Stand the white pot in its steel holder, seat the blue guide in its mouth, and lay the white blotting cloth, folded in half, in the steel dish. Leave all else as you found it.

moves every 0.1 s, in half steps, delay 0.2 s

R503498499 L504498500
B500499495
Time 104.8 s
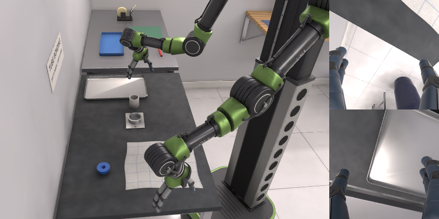C537 R476713611500600500415500448126t500425646i512574647m488574647e543648576 L519712404500600500585500552126t500575645i512426647m488426647e574626437

B500496483
B499492468
B498488453
B498485442
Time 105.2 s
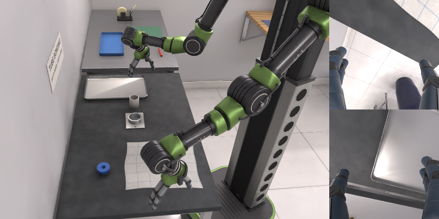C537 R479712616500600500413500451126t500425646i512574647m488574647e544648578 L515713408500600500587500549126t500575645i512426647m488426647e571626439

B498483435
B497482432
B497483433
L504498499 B498485439
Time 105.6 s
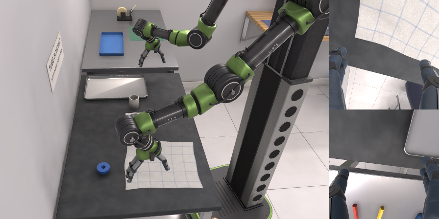C537 R494713647500600500405500467126t500425646i512574647m488574647e551648595 L492712436500600500595500533126t500575645i512426647m488426647e555626454

B498488449
B499491462
B499494477
hold
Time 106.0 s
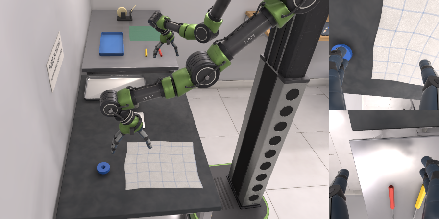C537 R514713673500600500401500484126t500425646i512574647m488574647e562648613 L475712466500600499599500516126t500575645i512426647m488426647e539626473

hold
hold
hold
hold
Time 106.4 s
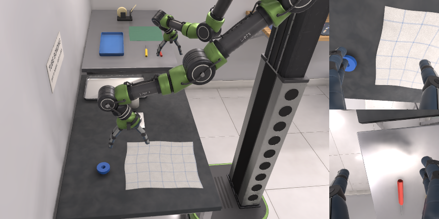C537 R518713676500600500401500487126t500425646i512574647m488574647e565648617 L473712470500600500599500513126t500575645i512426647m488426647e536626478

hold
R496498496502496502500t500506500i500494500m500494500 L500496498500496502500t500493500i500507500m500507500
R486496490504492504500t500512500i500488500m500488500 L494494494500490502500t500488500i500512500m500512500
R470492477508484510500i500489500m500489500 L486492490500478506500t500488500i500512500m500512500
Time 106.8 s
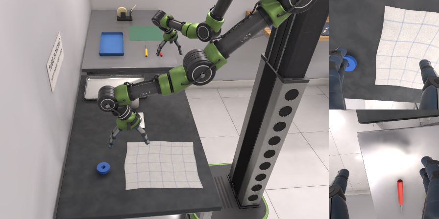C537 R517713676500600500401500487126t500425646i512574647m488574647e564648617 L473712470500600500599500513126t500575645i512426647m488426647e536626478

R455488463512476512500t500511499i500490499m500490499 L478490486500468508500t500489500i500511500m500511500
R449482443510466512500t500511500i500489500m500489500 L474486483500460508500t500489500i500511500m500511500
R446476425508458510500t500511500i500489500m500489500 L474482483500456506500t500489500i500511500m500511500
R450472411506454506500t500512500i500488500m500488500 L476478484502452504500t500489500i500511500m500511500
